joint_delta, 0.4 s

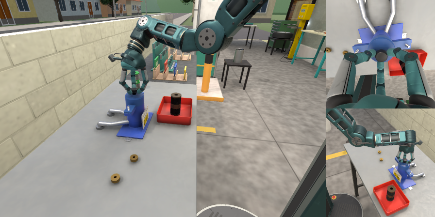R joints -3 29 71 41 -92 102, 552 96 174, 2 2 -100, -9 -100 -2, 27, tips 0 -22 153, 22 13 153, -16 9 152. Torso joints 839. Base. Camera 25 518 461, 57 -65 -49, -75 -66 1

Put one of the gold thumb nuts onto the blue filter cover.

R500500499500500500519t500492500i506503500m489506500 B500500500
